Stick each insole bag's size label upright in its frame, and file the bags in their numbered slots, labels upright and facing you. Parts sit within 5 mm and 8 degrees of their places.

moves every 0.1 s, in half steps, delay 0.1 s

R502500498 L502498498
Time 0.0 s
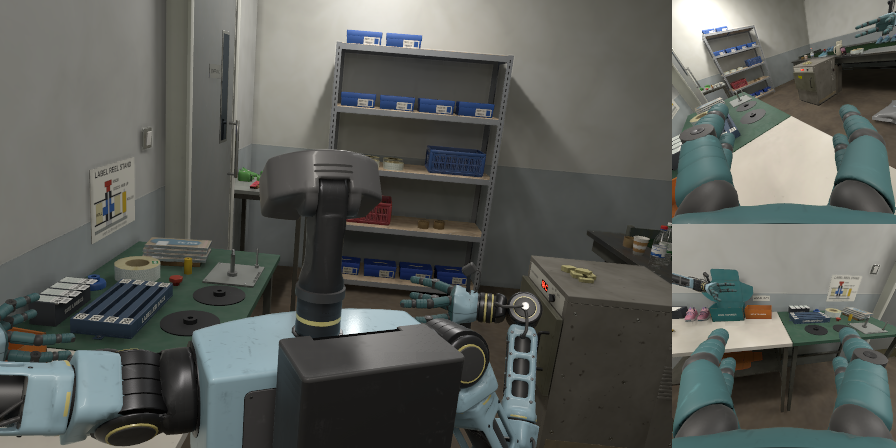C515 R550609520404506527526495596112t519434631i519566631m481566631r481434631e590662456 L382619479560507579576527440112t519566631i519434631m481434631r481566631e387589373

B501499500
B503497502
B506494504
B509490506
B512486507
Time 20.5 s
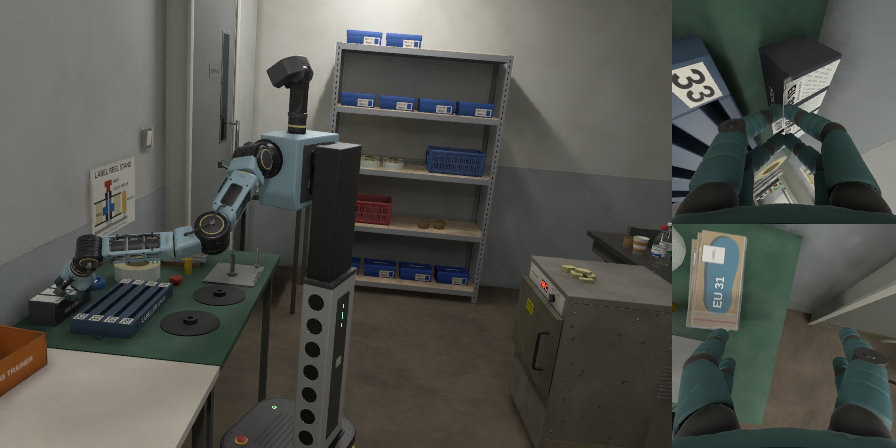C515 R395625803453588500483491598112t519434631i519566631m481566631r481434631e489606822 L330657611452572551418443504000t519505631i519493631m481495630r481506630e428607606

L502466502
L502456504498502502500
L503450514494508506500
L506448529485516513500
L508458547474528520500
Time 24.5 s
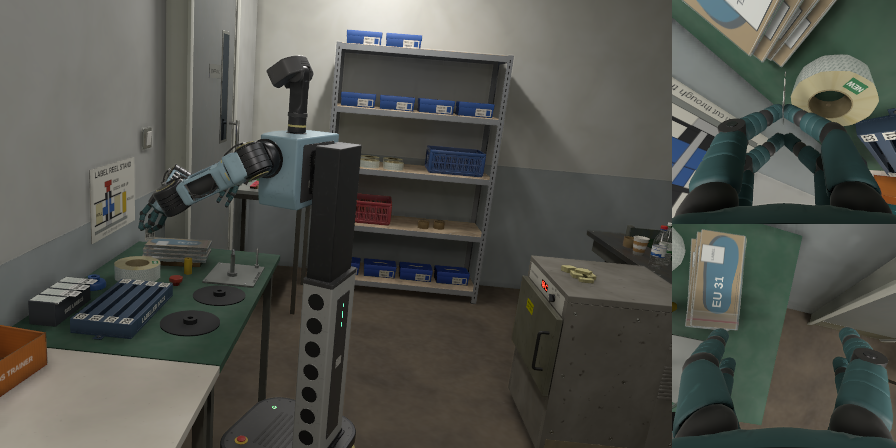C515 R395625804453588500483491598112t519434631i519566631m481566631r481434631e490605822 L342643731452586485562522425000t519505631i519493631m481495630r481506630e385597665

L509504585451564482500
L510504581453562482500
L510504571459556483500
L509502559465546485500
L507500541477532490500
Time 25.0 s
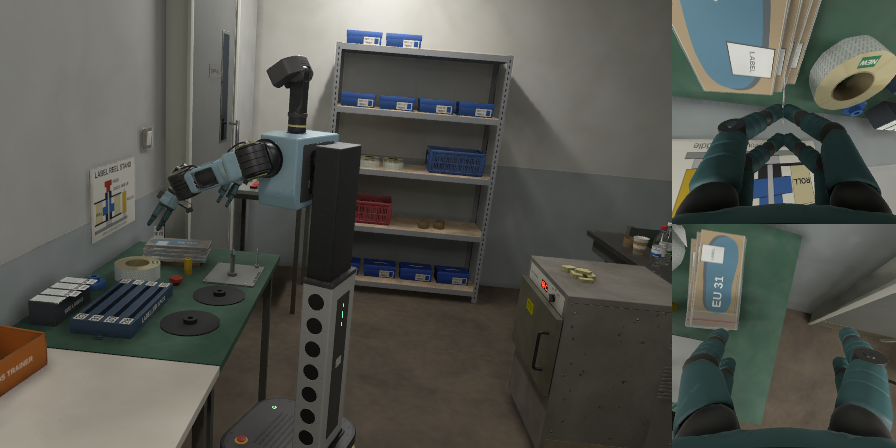C515 R395625804453588500483491598112t519434631i519566631m481566631r481434631e490605822 L343644749454585475524485404000t519505631i519493631m481495630r481506630e389590688

L504500520
hold
hold
hold
L500500496500500500500
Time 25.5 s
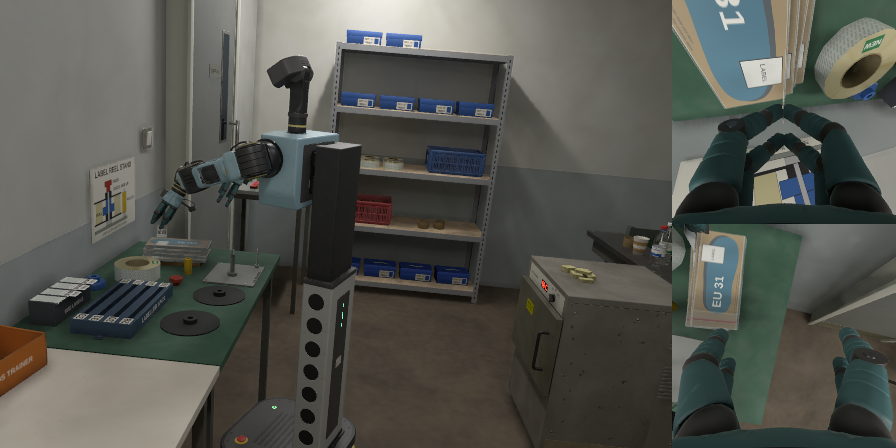C515 R395625804453588500483491598112t519434631i519566631m481566631r481434631e490605822 L344645754454585473509474404000t519505631i519493631m481495630r481506630e393587697

hold
L502498498
hold
hold
hold
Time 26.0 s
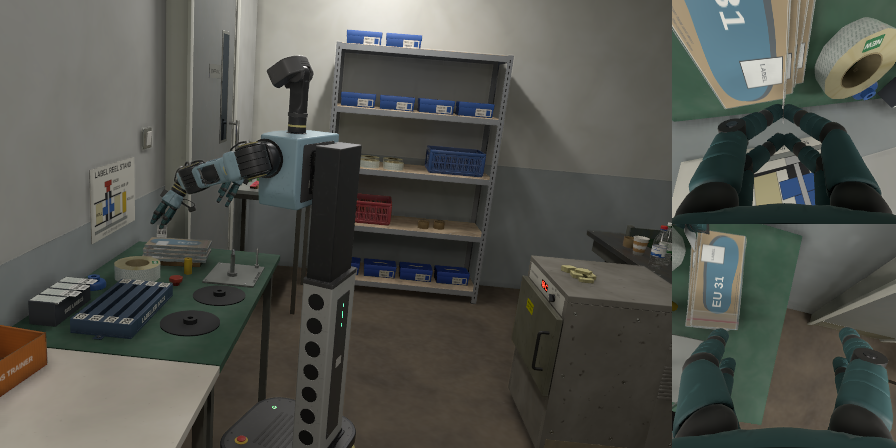C515 R395625804453588500483491598112t519434631i519566631m481566631r481434631e490605822 L344645754454585473509474404000t519505631i519493631m481495630r481506630e393587697

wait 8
L501498492
hold
hold
L502500496
hold
hold
hold
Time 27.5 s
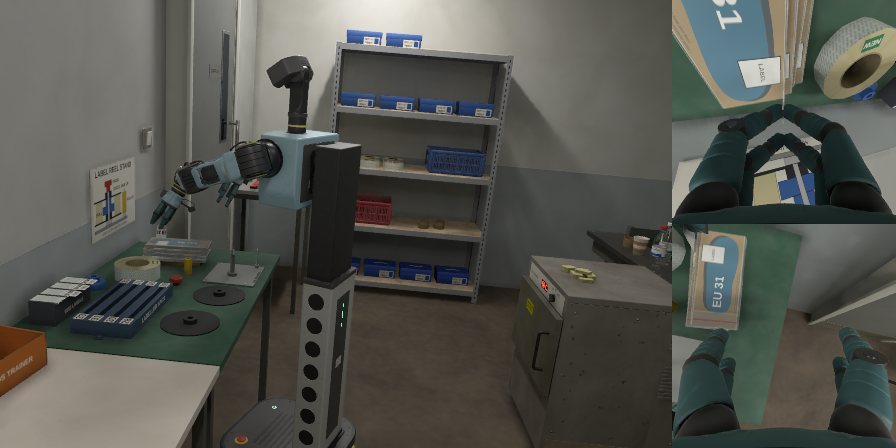C515 R395625804453588500483491598112t519434631i519566631m481566631r481434631e490605822 L344645754454585473509474404000t519505631i519493631m481495630r481506630e393588696

L501510492500502500500t500492496i500514493m500513494r500487494
L501522488500504500500t500493497i500512495m500511495r500489495
L501528488i500511495m500510495r500490495
L501528490500504500500t500494498i500510496m500509496r500491496
L500524494m500508496
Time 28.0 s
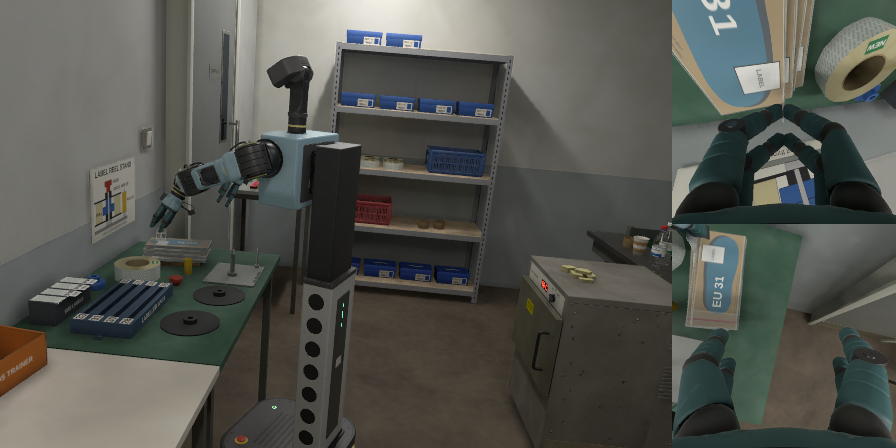C515 R395625804453588500483491598112t519434631i519566631m481566631r481434631e490605822 L344648753453584473508474404000t519505631i519493631m481495631r481506631e393589695

L500520496t500495498i500509496r500492497
L500514502502500500500
L502510506506500500500i500509496m500508497
L501508508516500501500m500507497r500492497
L501508508526500502500i500508496
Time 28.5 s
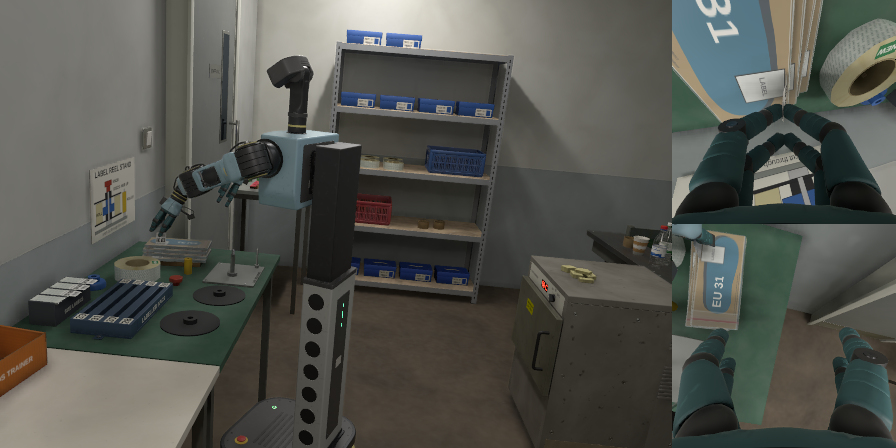C515 R395625804453588500483491598112t519434631i519566631m481566631r481434631e490605822 L344652754453585475507475403000t519505631i519493631m481494631r481506631e394590696

L500510506534500503500
L500512504536500503500r500493497e474518442
L500516504538500503500
L502518502538500503500
L502522500538500503500
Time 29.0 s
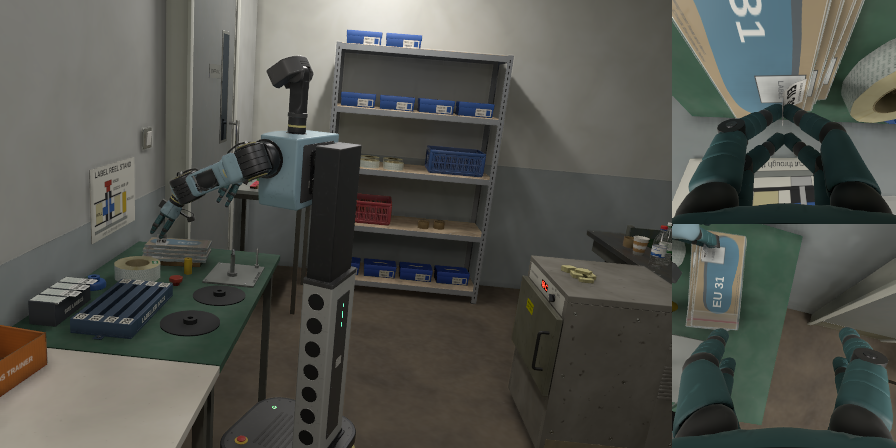C515 R395625804453588500483491598112t519434631i519566631m481566631r481434631e490606822 L343655756452587495507498400000t519505631i519493631m481494631r481506631e390594687

L502520498536502503500
L502518498
L502514498514502501500
L500514500
L500512500t501498500
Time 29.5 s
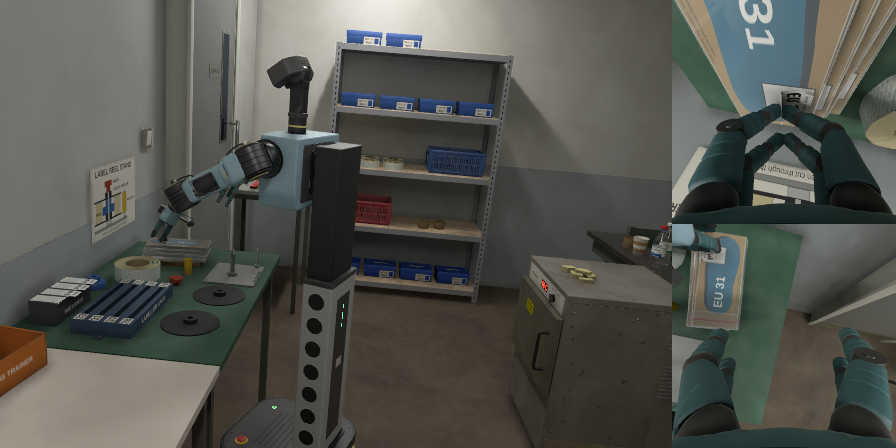C515 R395625803453588500483491598112t519434631i519566631m481566631r481434631e490606822 L344658756450586512507517402000t518503630i519491632m481494631r481506631e388598677

L500512500
L500512500
hold
hold
hold
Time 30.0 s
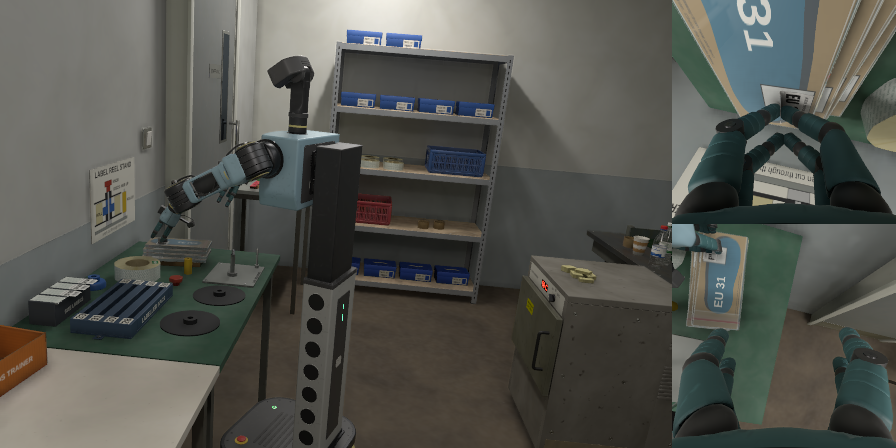C515 R395625803453588500483491598112t519434631i519566631m481566631r481434631e489606822 L344658757450586512506518402000t517503630i519490632m481494631r481506631e388599676

Li499512495
hold
hold
L500512496504498500500t501500500i499506497m500504498r500496498
L500514494512498501500t500500499i500500499m500499500r500499500
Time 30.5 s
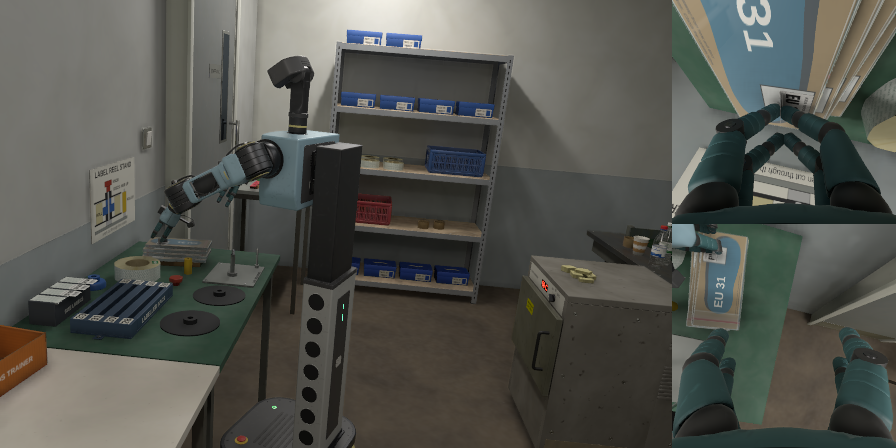C515 R395625803453588500483491598112t519434631i519566631m481566631r481434631e489606822 L344659757450586512506518402000t517503630i519490632m481494631r481506631e389599677

L498514496518500501500t500502500i500498500m500498500r500502500
L500512498522500502500t500505501i500496500m500496500r500504500
L500508500520500502500t501514502i500491500m500491500r500510500
L500506504518500501500t501520503i500488499m500489500r500511500
L500504506512500501500t502523504i500489499
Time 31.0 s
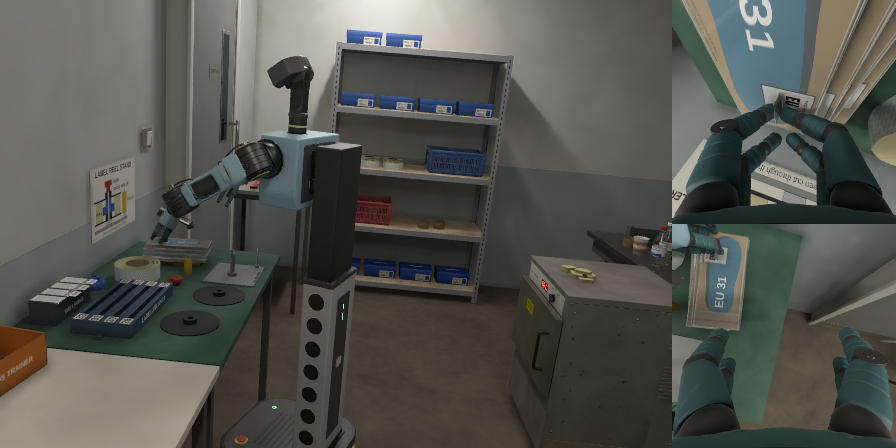C515 R395625803453588500483491598112t519434631i519566631m481566631r481434631e489606822 L344659757450583523507530405002t517504627i519486632m481488631r481512631e388601671

L500502506t502525505i500489499
L501500508t503527506i500488500
L501500508t502528507i500487500
Lt502529507i500486501
Lt503530507i500486501
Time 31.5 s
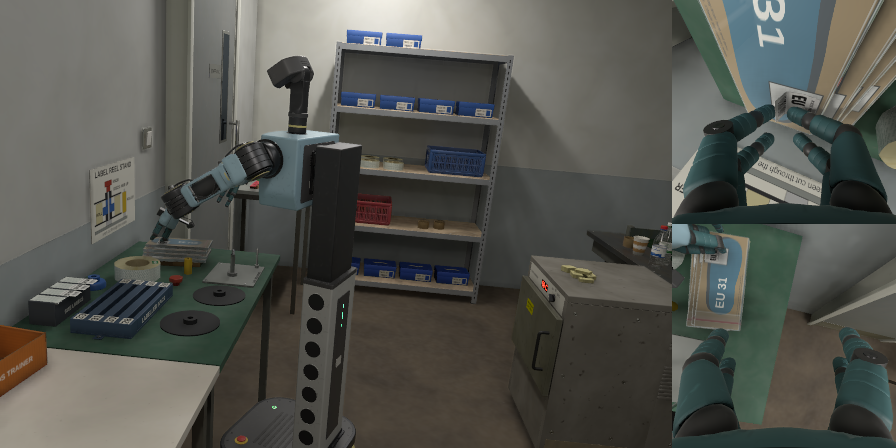C515 R395625803453588500483491598112t519434631i519566631m481566631r481434631e490606822 L343658758450582526507534406013t518512626i519483630m481481631r481519631e388602670

Lt502517505i500496501
Lt501503501i500507499m500505498r500495498
Lt500498500i500512498m500508497r500492497
L498516494t500498500i500511498
L498510498i500506499m500504499
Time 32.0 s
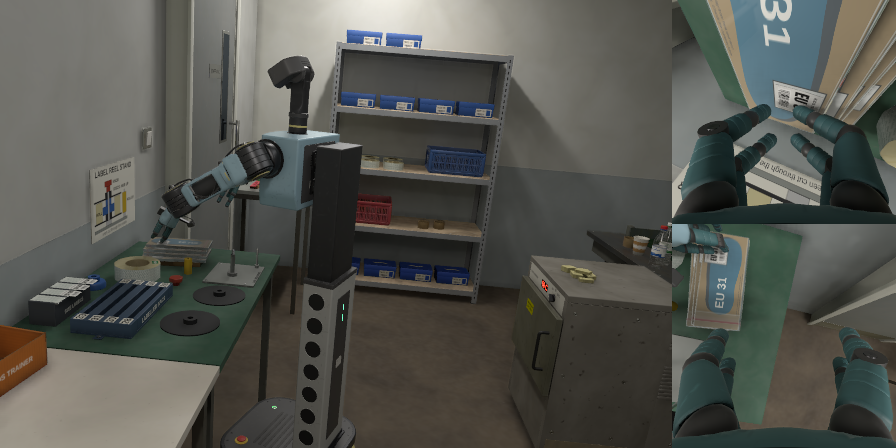C515 R395625803453588500483491598112t519434631i519566631m481566631r481434631e489606822 L344658759450582526507534406022t518517628i519479630m481484630r481516630e388601671

L498504500t500502502i500504500m500503500r500497500
L500498500t500502502i500503500r500498500
L500492500m500502500
L500486498498500502500t501501502i500502500
L500480498492500501500t501503502i500496502m500493502r500507502
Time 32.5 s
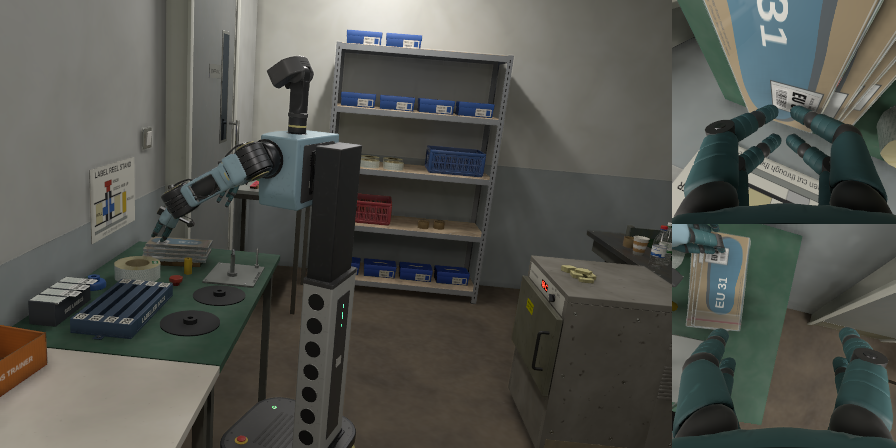C515 R395625804453588500483491598112t519434631i519566631m481566631r481434631e489606822 L343658759450582526507534406012t518514629i519487629m481490629r481510629e388601670

L503482492482500501500
L503492482468500497500t500502501
L502508478464500497500
L501520482468500497500
L501524490472500498500
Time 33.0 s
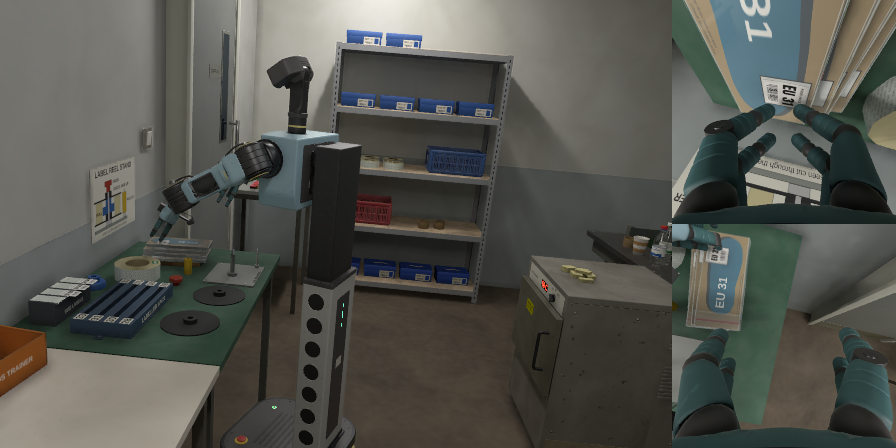C515 R395625804453588500483491598112t519434631i519566631m481566631r481434631e490606822 L343657756451586512507518402018t519517631i519483631m481483631r481517631e388599675

L502516496472500498500
L502512500470500498500
L502508504468500497500
L502500502472498498500t500506501i500497500m500498500r500503500
L502492500t500505501
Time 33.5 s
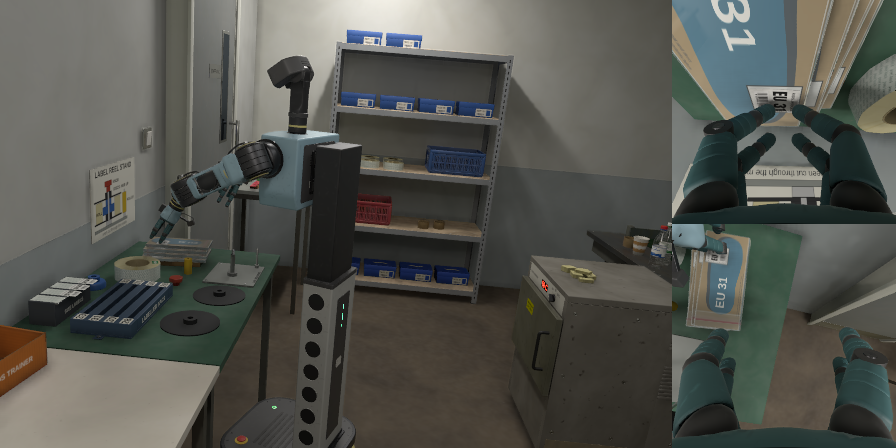C515 R395625804453588500483491598112t519434631i519566631m481566631r481434631e490606822 L343658756452588495507498400017t519517631i519484630m481483631r481517631e391596686

L502478494496496500500t500503500i500496501m500498500
L505462488510492499500i500496501
R495502490500500498500 L508448477522482496500t500501500i500497501m500498500r500502500e468492447
R482510476499502492500 L511442463533470493500
R463522459497504484500 L514444451539456487500i500499500
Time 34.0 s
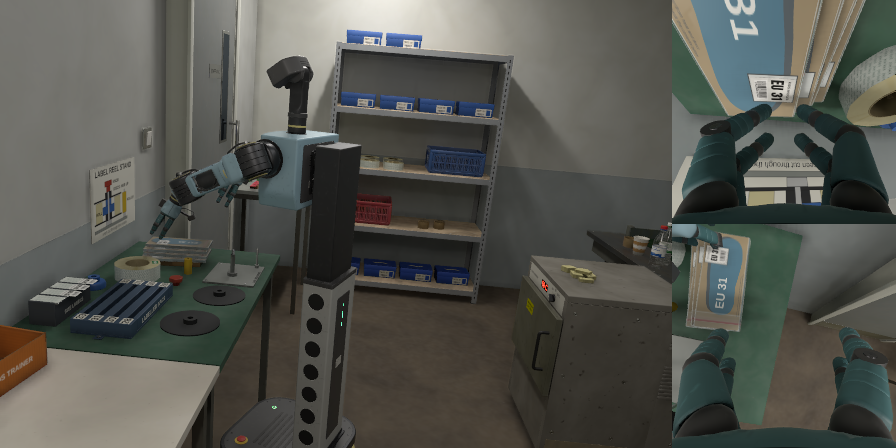C515 R394625803453588500483492598112t519434631i519566631m481566631r481434631e489606821 L344652755454589494513500401025t518521631i519479631m481480631r481520631e390594686

R443534439498506478500 L515450441543446483500
R426544426498506472500 L517456435546438480500
R415550413499506468500e360500445 L517458433546436476500
R411554407499506466500e356480441 L519458431544434473500
R407556404499508464500e355466432 L519458433540434471500
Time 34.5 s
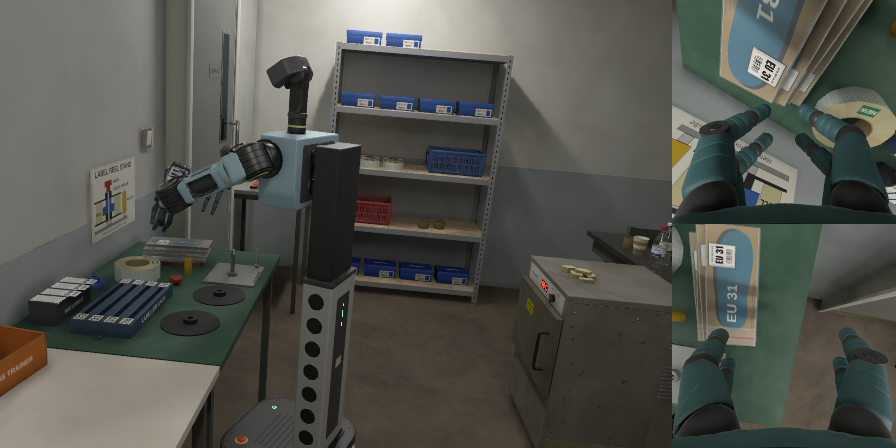C515 R383633792468595499486496599112t519434631i519566631m481566631r481434631e469609814 L347644745464593505547523414026t518521631i519479631m481479631r481521631e385597668

R411554407499508464500 L519458433539432469500
R415552411501508466500 L519460433535432467500
R424544422500508472500 L519460433533430464500
R439536437500506478500 L519460433531430462500
R459526455499504486500 L519460433529430462500
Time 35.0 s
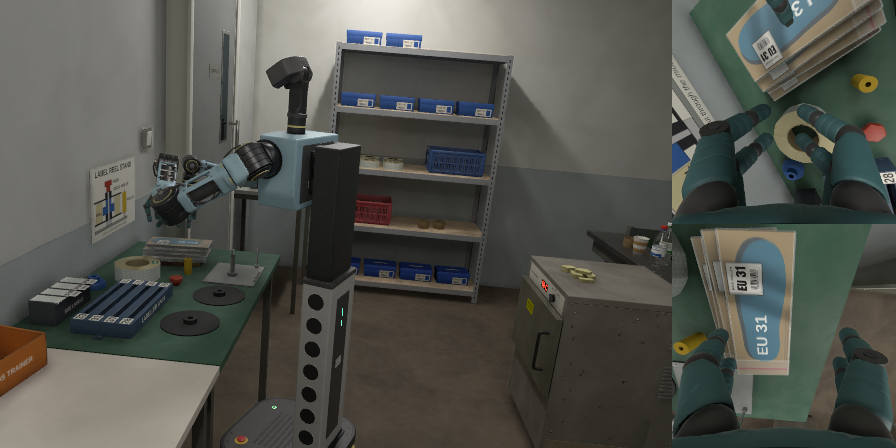C515 R365644774494600500491500600112t519434631i519566631m481566631r481434631e441601797 L351635732479596518584527453026t518521631i519479631m481479631r481521631e387602652

L521460435525432460500e519508443
L521460437523432458500
L521460437522432456500
R502500500 L521460437518432453500
L521460435516434451500e516496451
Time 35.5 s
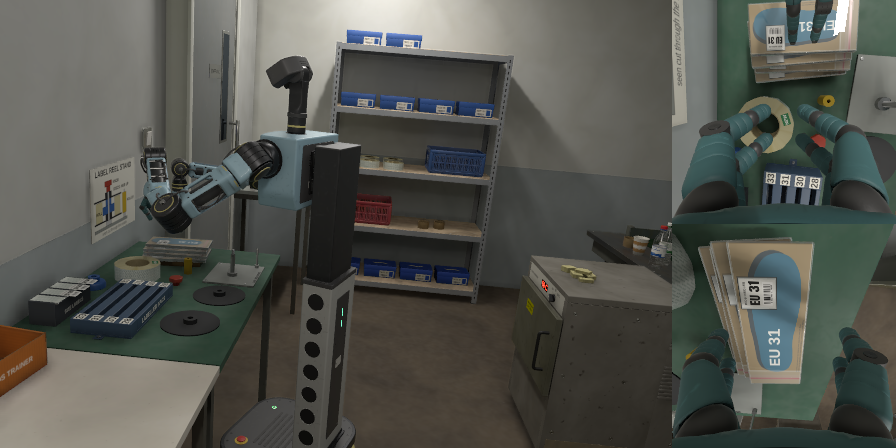C515 R360648768500600500492500600112t519434631i519566631m481566631r481434631e434597789 L356626718496595531600502507026t518521631i519479631m481479631r481521631e391604640

L519460437514436451500e514486445
L519462439512438451500e514484447
L516466445508444454500e514484453
L516472455505454460500e509480457
L512478469502468472500e505478466
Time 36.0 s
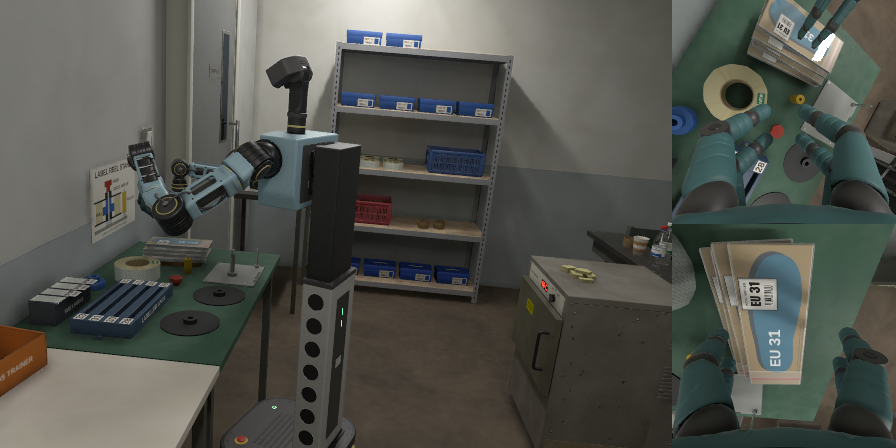C515 R360648768500600500492500600112t519434631i519566631m481566631r481434631e434597789 L359619705511590542583468547026t518521631i519479631m481479631r481521631e395602629

Le502484480
hold
hold
hold
hold
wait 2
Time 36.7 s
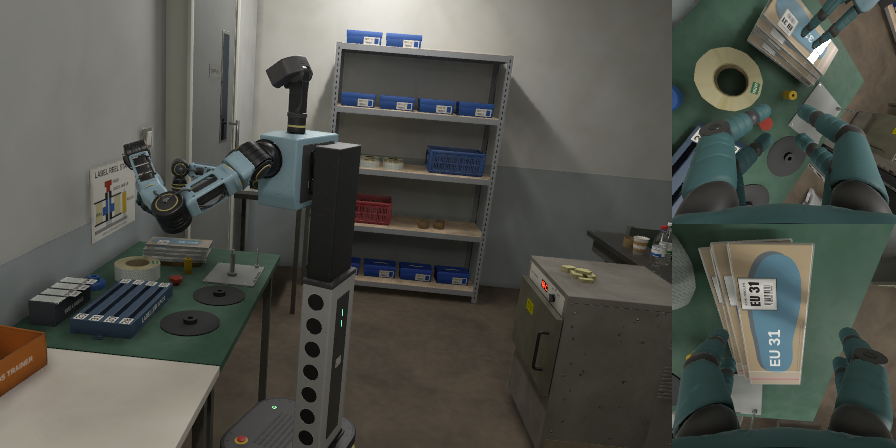C515 R360648768500600500492500600112t519434631i519566631m481566631r481434631e434597789 L360617702515589544574460555026t518521631i519479631m481479631r481521631e396599624

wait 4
L504500504
hold
L504498504
hold
L504498502
hold
hold
R520512496500502500500 L511494507500494494500
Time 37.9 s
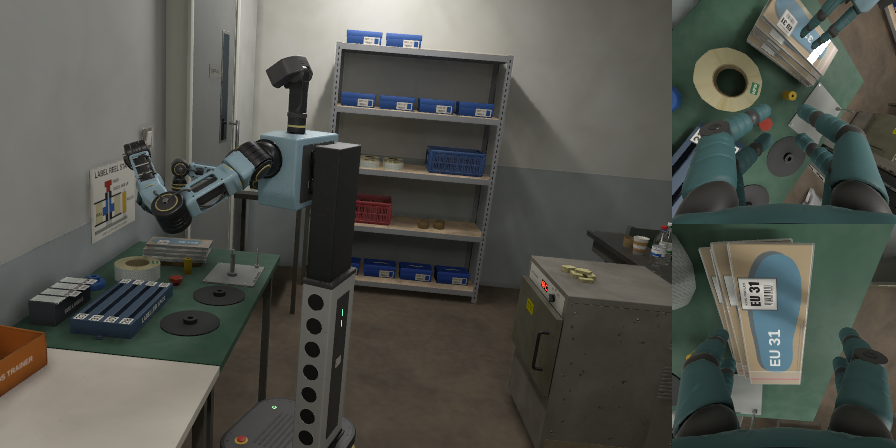C515 R360648768500600500492500600112t519434631i519566631m481566631r481434631e434597789 L361617703515589544574460555026t518521631i519479631m481479631r481521631e396599625

R539526491 L519490516501486486500
R557544486502504500500 L530484524502478478500
R563554485e543552513 L538480531502470472500
R553560486 L543476536501466468500
R535556489 L545476536501466466500
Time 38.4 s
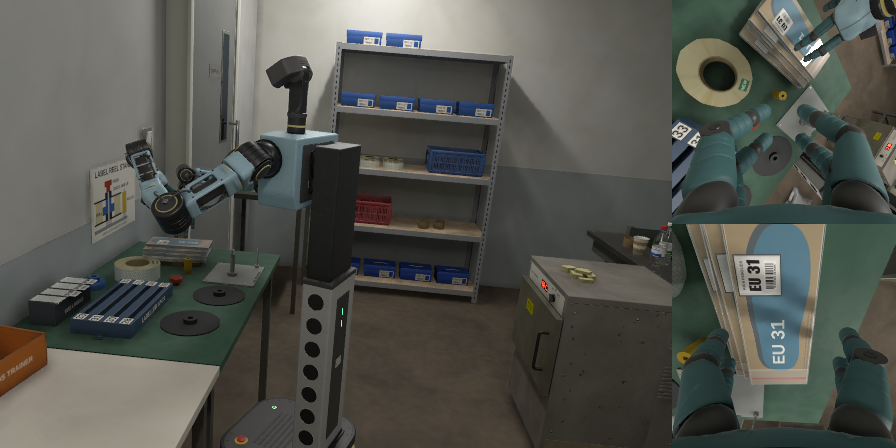C515 R365652767500600500494500600112t519434631i519566631m481566631r481434631e440603791 L363615705519587546566454560026t518521631i519479631m481479631r481521631e396601626

R518546495 L540480531500470470500
R508532499t500505500i500495500m500495500r500505500 L532484525500476476500
R504520500 L521490516499486484500
R504512500t500505500
Rt500504500i500496500m500496500r500504500 L506496504500498496500
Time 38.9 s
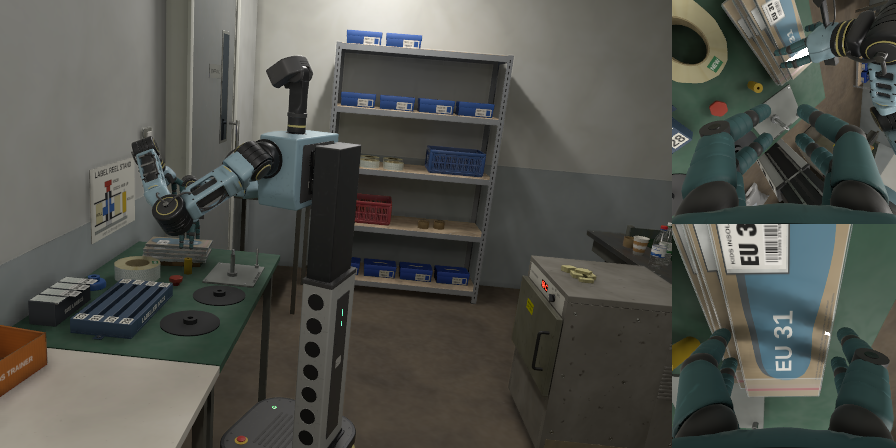C515 R371662765500600501494499600111t519437631i519564631m481564631r481436631e443608791 L371611712526582551541443572026t518521631i519479631m481479631r481521631e395603629

Rt500505500i500496500m500496500r500504500
Rt500505500i500496500m500496500r500505500
Rt500499500i500501500m500501500r500502500
Rt500503501i500494501m500494501r500505501
R502498500t500506501i500491502m500491502r500508502
R502490500t500506501
R502480498500502500500t500506501r500508502
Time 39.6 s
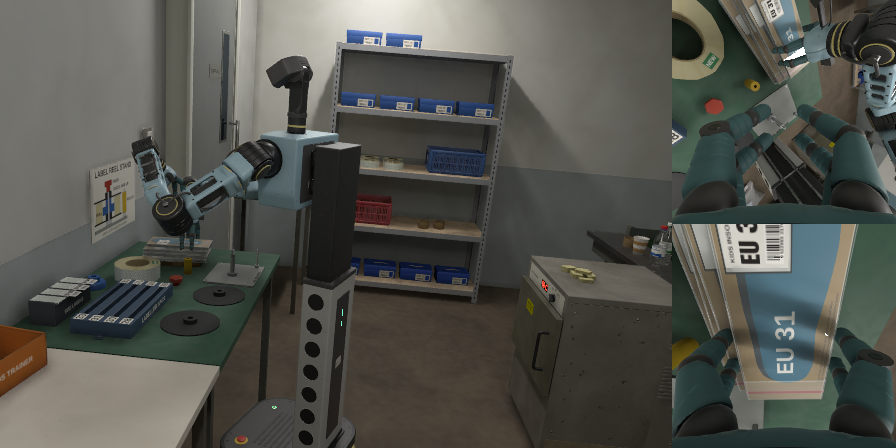C515 R371664765500600500494500600102t519441631i519559631m481559631r481441631e444608791 L372610713527582551538442572026t518521631i519479631m481479631r481521631e395603630

R507464492496504502500i500492502m500491502
R513450483490506505500
R525440464479512508500
R536434447469518514500
R548434426457526517500e555544510
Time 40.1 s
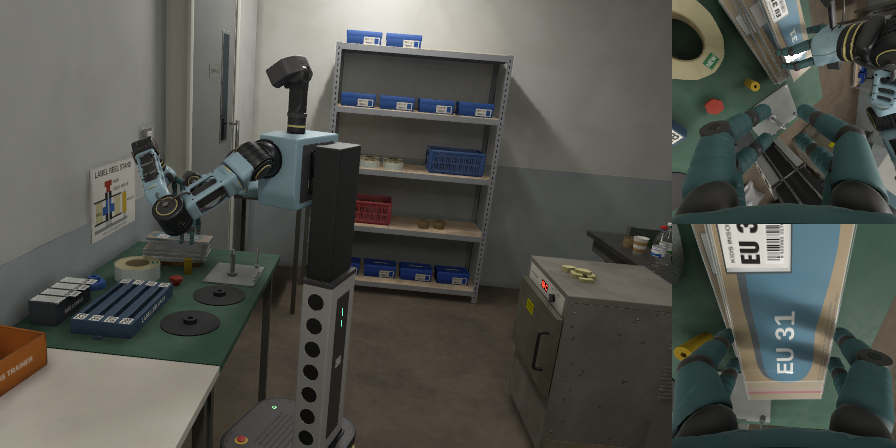C515 R372656762498600495498504600100t519442631i519558631m481558631r481442631e445608793 L372611713527581551538442572026t518521631i519479631m481479631r481521631e395603630

R557436410448530520500e570556502
R562440401440534519500e579562492
R564440395436534517500e586562483
R565442393435532515500e588560473
R565444393433530513500
